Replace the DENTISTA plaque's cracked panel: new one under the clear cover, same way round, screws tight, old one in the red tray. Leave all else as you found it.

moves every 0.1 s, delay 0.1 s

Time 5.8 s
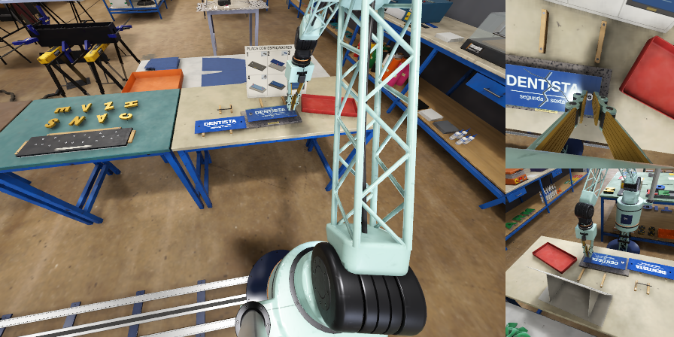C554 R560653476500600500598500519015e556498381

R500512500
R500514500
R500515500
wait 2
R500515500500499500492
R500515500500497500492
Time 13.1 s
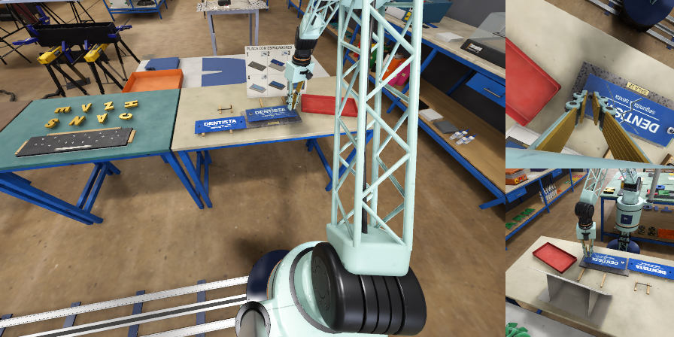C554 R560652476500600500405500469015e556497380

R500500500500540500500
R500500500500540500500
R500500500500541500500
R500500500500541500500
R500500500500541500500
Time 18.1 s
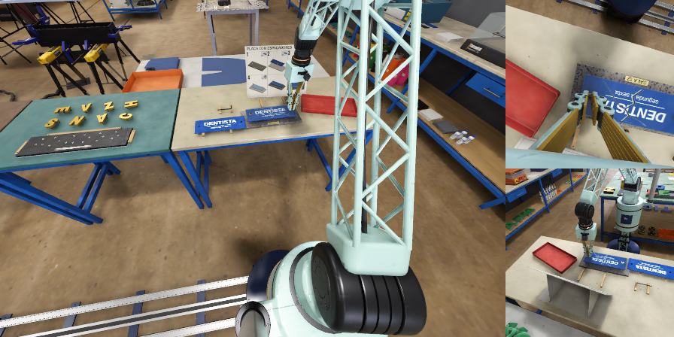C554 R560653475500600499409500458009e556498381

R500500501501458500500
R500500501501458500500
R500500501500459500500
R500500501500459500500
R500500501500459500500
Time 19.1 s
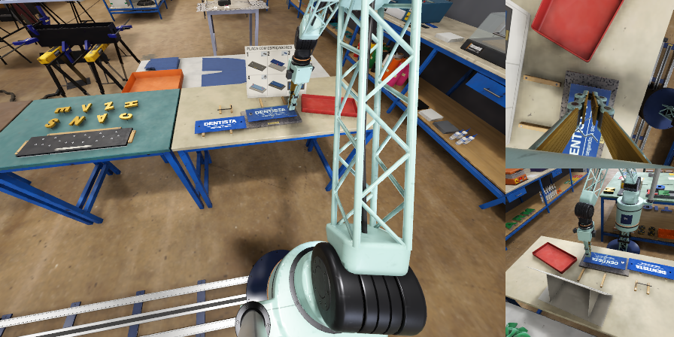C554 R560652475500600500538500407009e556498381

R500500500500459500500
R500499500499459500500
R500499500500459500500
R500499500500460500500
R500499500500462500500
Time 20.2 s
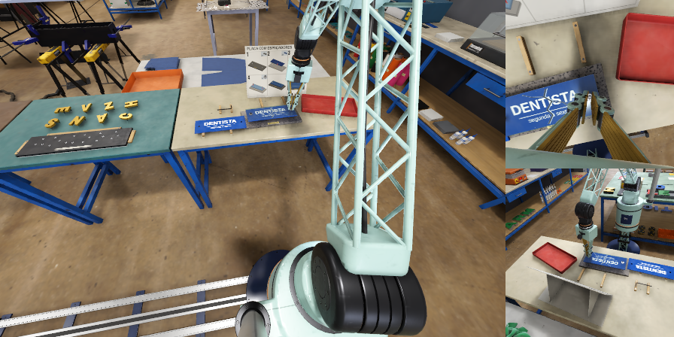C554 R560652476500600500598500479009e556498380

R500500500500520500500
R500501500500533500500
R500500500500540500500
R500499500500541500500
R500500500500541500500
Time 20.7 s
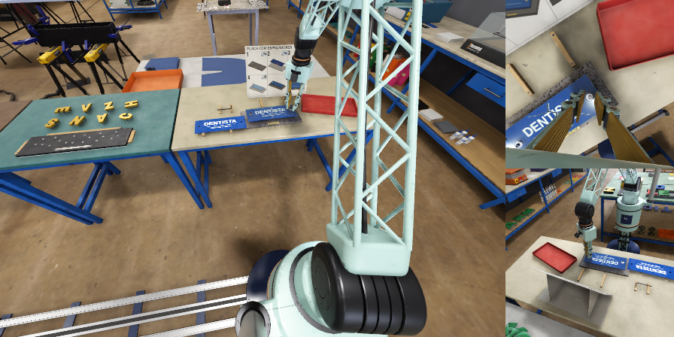C554 R560652476500600500576500434027e556498381

R500501500500541500500
R500500500500541500500
R500500500500540500500
R500500500500540500500
R500500500500541500500
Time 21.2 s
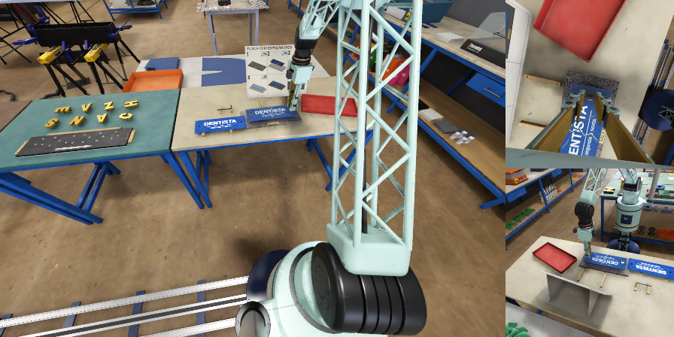C554 R560652476500600500510500401027e556498381

R500500500500541500500
R500500500500541500500
R500500500500540500500
R500500500500540500500
R500500500500541500500
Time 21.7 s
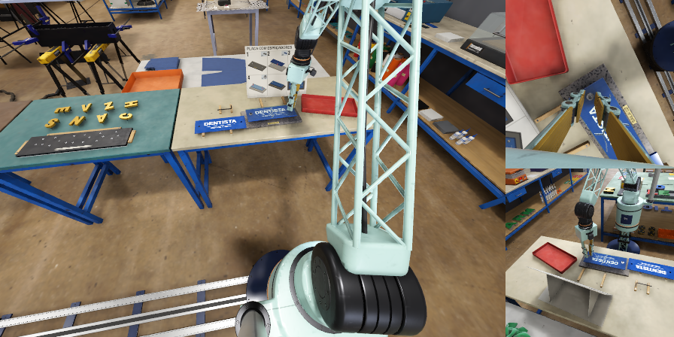C554 R560652476500600500439500421027e556498381

R500500500500541500500
R500500500500540500500
R500500500500540500500
R500500500500541500500
R500500500500541500500
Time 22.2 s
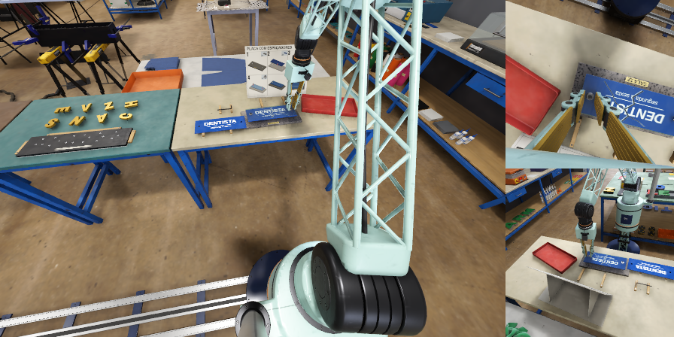C554 R560652476500600500401500484027e556498381

R500500500500540500500
R500500500500540500500
R500500500500541500500
R500500500500541500500
R500500500500540500500
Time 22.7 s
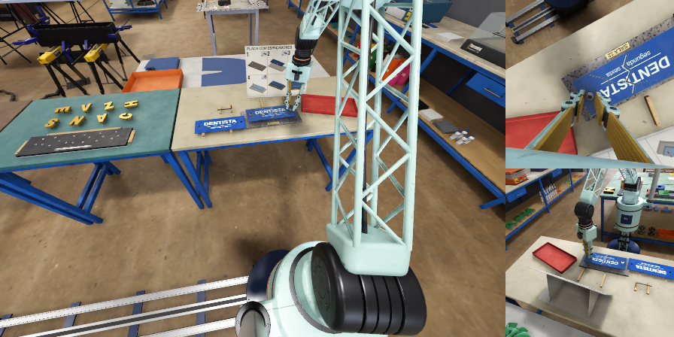C554 R560652476500600500417500556027e556498381

R500500500500541500500
R500500500500541500500
R500500500500540500500
R500500500500540500500
R500500500500541500500
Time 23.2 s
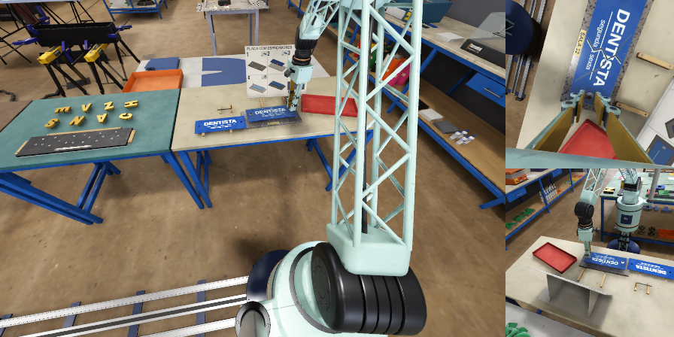C554 R560652476500600500478500598027e556498381

R500500500500541500500
R500500500500541500500
R500500500500540500500
R500500500500540500500
R500500500500541500500
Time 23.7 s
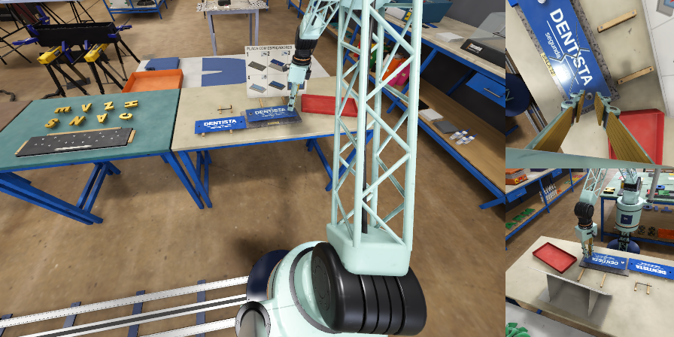C554 R560652476500600500551500586027e556498381

R499500500500541500500
R499500500500540500500
R500500500500540500500
R500500500500538500500
R500500500500524500500
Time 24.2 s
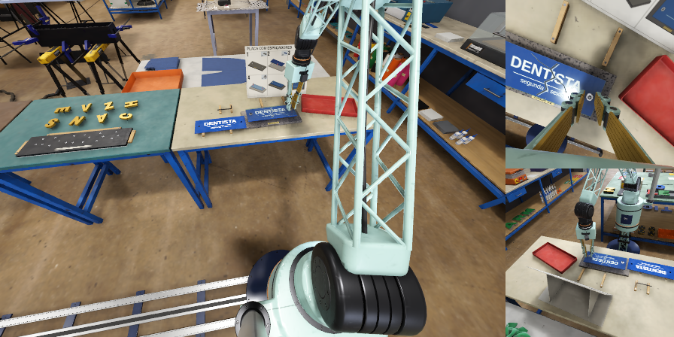C554 R560652476500600500596500528027e556498381

hold
hold
hold
R500500499500498500473
R500500499500495500500
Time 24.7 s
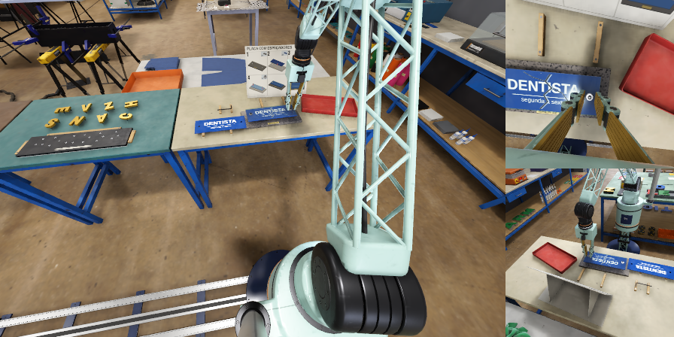C554 R560652476500600500599500515027e556498381

R500500500500481500500
R500500500500467500500
R500500500500460500500
R500500500500459500500
R500500500500459500500
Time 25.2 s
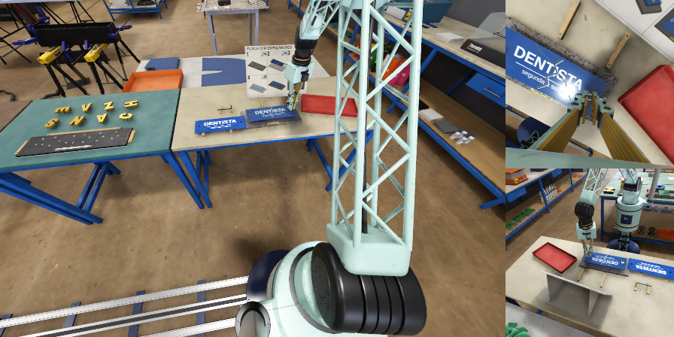C554 R559652475500600500576500565008e556498380

R500500500500459500500
R500500500500459500500
R500500500500459500500
R501500500500459500500
R501500500500460500500
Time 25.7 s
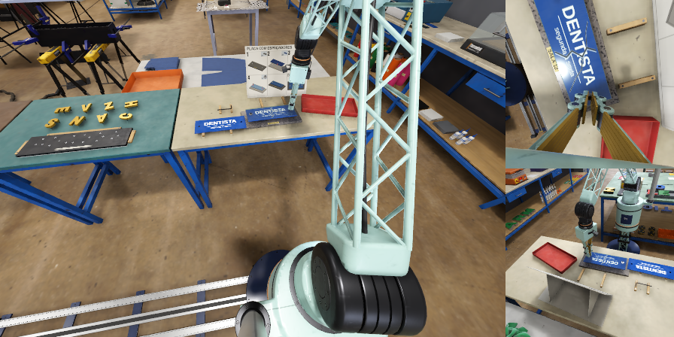C554 R559652475500600500510500599008e556497380

R500500500500459500500
R500500500500459499500
R500501500500459499500
R500501500500459500500
R501501500500459500500
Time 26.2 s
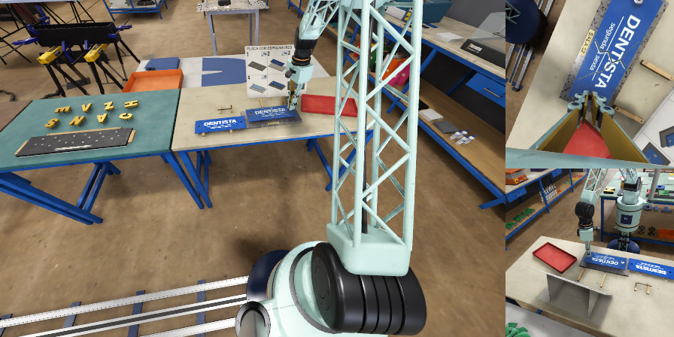C554 R559652475500600500439500579008e556497380

R501501500500460500500
R500501501500459499500
R500501501500459500500
R500501501500459500500
R500501500500459500500
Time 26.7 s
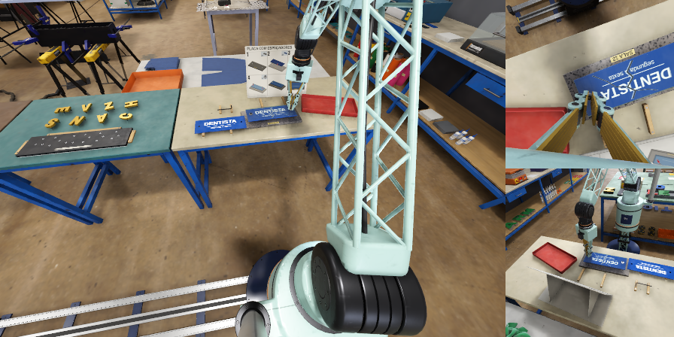C554 R559652475500600500401500516008e556498381

R500501501500459499500
R500501501500460500500
R500501501500460500500
R500501500501459500500
R500501500501459500500
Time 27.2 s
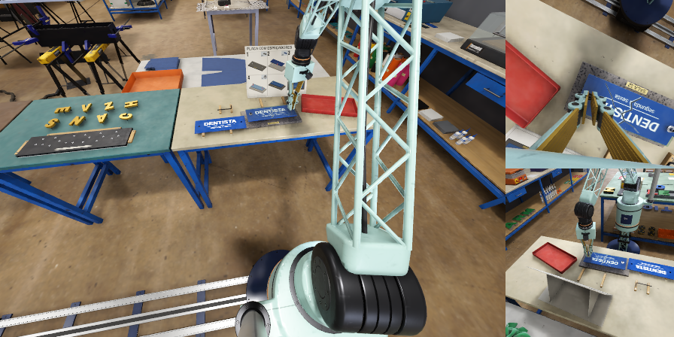C554 R560652475500600500417500444008e556498380

R500501500500459500500
R500501501499460500500
R500501501500460500500
R500501500500459500500
R500501500500459500500
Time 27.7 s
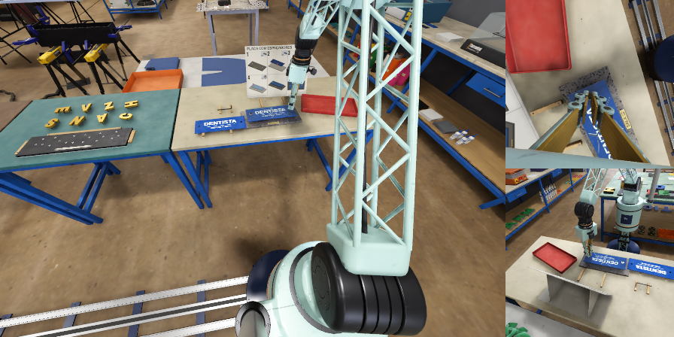C554 R560652476500600500478500402008e556498381

R500501500500459500500
R500501500500459500500
R500501500500459500500
R500501500500459500500
R500501500500460500500
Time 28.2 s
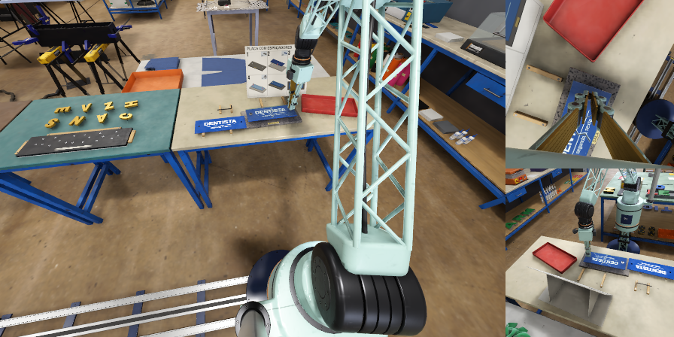C554 R560652476500600500552500415008e556498381

R500501500500460500500
R500501500500459500500
R500501500500459500500
R500501500500462500500
R500501500500476500500
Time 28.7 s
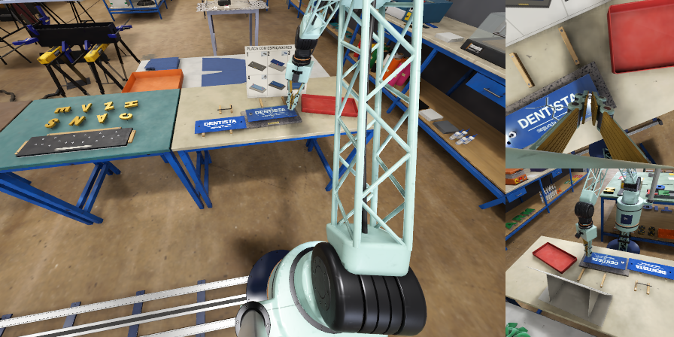C554 R560652476500600500596500471008e556497380

R500501500500491500500
hold
hold
R500501500500502500519
R500501500500507500500
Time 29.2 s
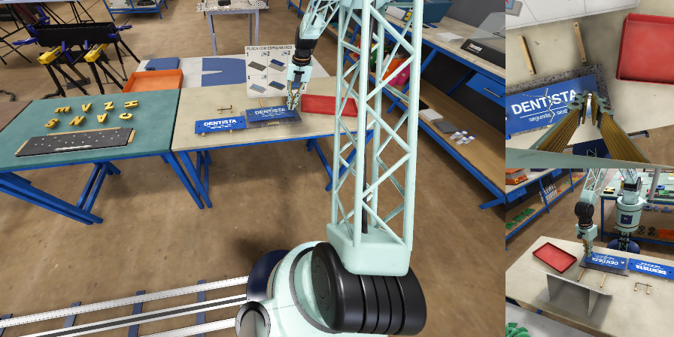C554 R560652476500600500598500479008e556497380

R500502500500520500500
R500502500500533500500
R500500500500540500500
R500499500500541500500
R500500500500541500500
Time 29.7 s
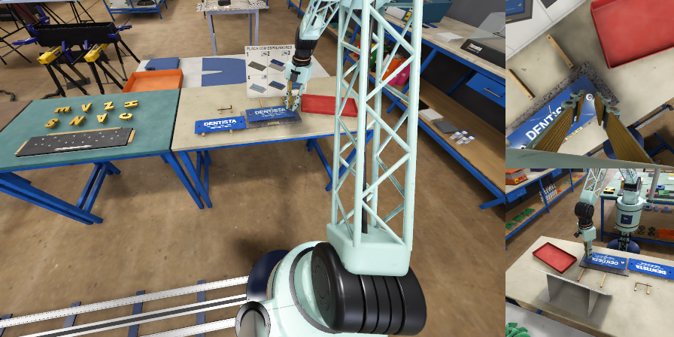C554 R560652475500600500571500429027e556498381

R500500500500541500500
R500500500500541500500
R500500500500541500500
R500501500500541500500
R500500500500541500500
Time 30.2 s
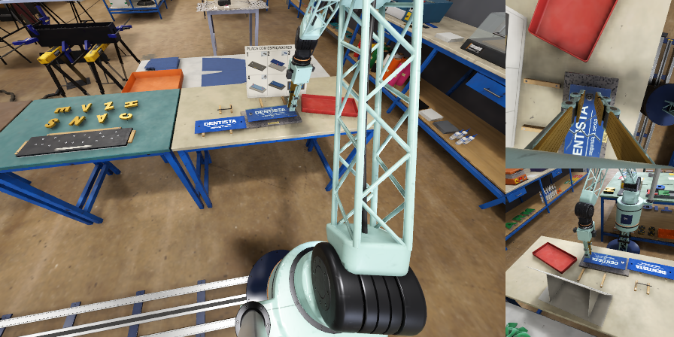C554 R560653475500600500503500400027e556498380

R500500500500540500500
R500500501500540500500
R500501501500541500500
R500500500500541500500
R500500499500540500500
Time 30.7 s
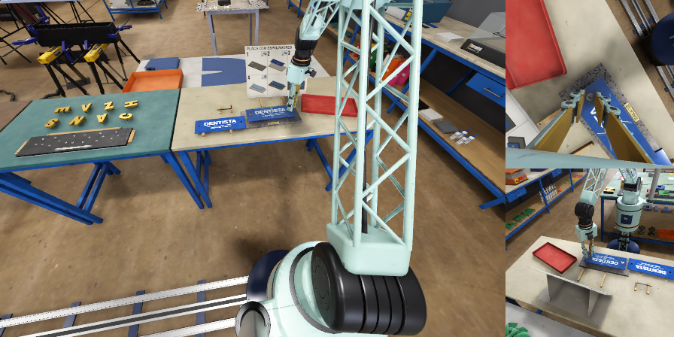C554 R560653475500600500433500425027e556498381

R500500500500540500500
R500501501500541500500
R500500500500541500500
R500500500500541500500
R500500500500540500500
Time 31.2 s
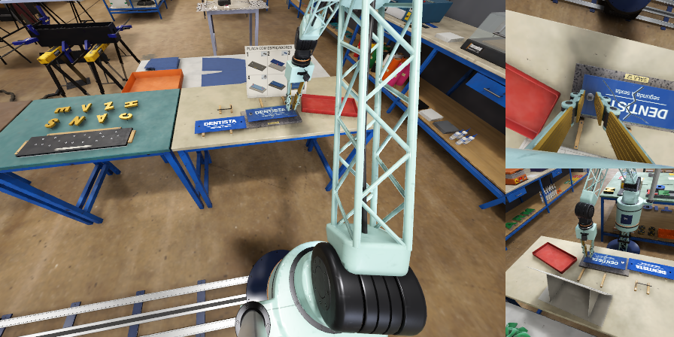C554 R560653476500600500400500492027e556498381

R500501500500540500500
R500500500500540500500
R500500500500541500500
R500500500500541500500
R500501500500541500500
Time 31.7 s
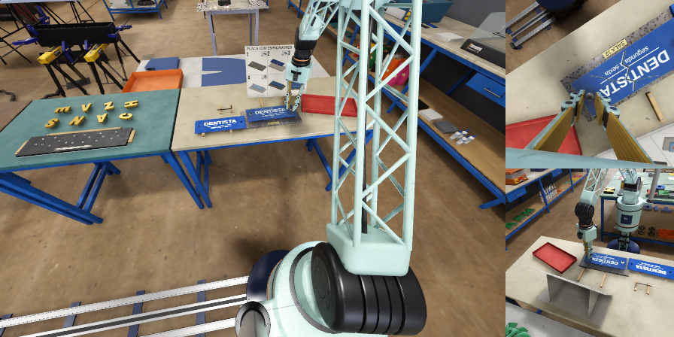C554 R560653476500600500422500562027e556498381

R500500500500540500500
R500500500500540500500
R500500500500541500500
R500501500500541500500
R500501500500540500500
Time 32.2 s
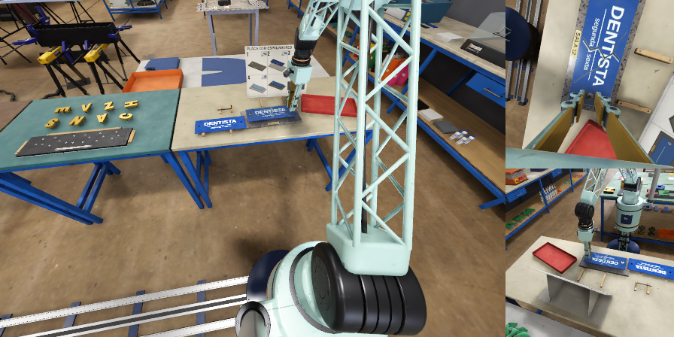C554 R560653476500600500486500599027e556498381

R500500499500540500500
R500500500500541500500
R500500500501541500500
R500500500501541500500
R500500500500540500500
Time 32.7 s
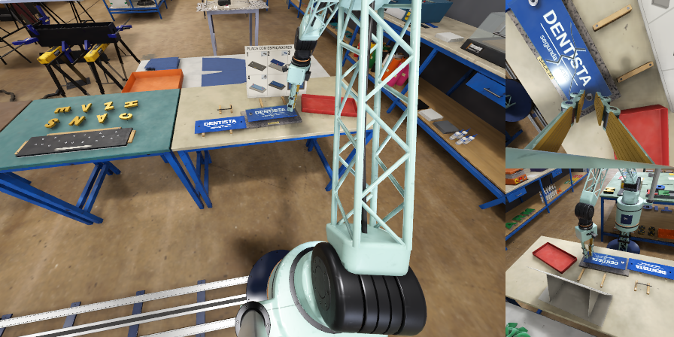C554 R560653475500600500558500582027e556498381

R500501501500540500500
R500501500500540500500
R500500499500541500500
R500500500500538500500
R500501500500524500500
